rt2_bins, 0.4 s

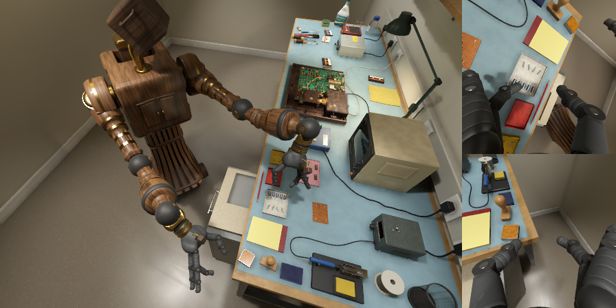R 896 -62 914, 75 35 -56, 47 -88 8, 59, tips 0 -39 145, 23 103 129, 0 38 147, -23 103 129. L 787 293 970, 23 -41 -88, -39 -87 31, 59, tips 0 39 145, 23 -98 133, 0 -37 147, -23 -102 129. Camera 1059 -100 1713, -53 30 -79, 49 87 0

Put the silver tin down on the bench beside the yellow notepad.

1 128 128 128 128 128 128 137 128 128 128 128 128 128 128 128 128 128 128 128 128 128 128 128 128 128 134 128 128 128 128 128 128 128 128 128 128 128 128
